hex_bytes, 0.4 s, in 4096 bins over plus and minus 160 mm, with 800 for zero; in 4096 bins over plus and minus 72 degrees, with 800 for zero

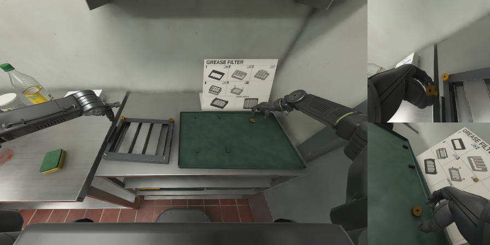R 422 520 472, 0 100 0, -64 0 77, 42, tips 12 12 105, 20 67 105, 5 66 105, -8 34 56, -18 33 50. L -359 456 407, 0 100 0, 48 0 -88, 19, tips 12 -21 104, 20 -52 105, 6 -54 105, -9 -36 47, -18 -35 43. Base. Head 0 50. Camera 574, 0 77 63, 100 0 0

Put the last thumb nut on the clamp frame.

83E82B8318008008007A9800800800800800800800800800800800800800800800800800800800800800F1F800800800800800800800800800800800800800800800800800800800800
